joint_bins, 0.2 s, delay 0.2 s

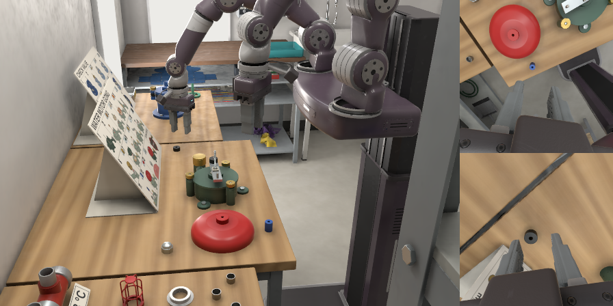R joints 7 45 30 73 -1 32 113, 502 -241 938, -2 0 -100, -87 48 1, 40. L joints 13 -4 25 120 2 39 -51, 330 246 1137, 0 -2 -100, -60 -80 1, 34. Torso joints 832. Base. Camera 487 1242 1545, -9 -90 -43, -99 11 -1

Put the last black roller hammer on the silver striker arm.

127 130 127 126 128 129 129 109 157 130 126 122 129 135 112 93 128 128 128 128
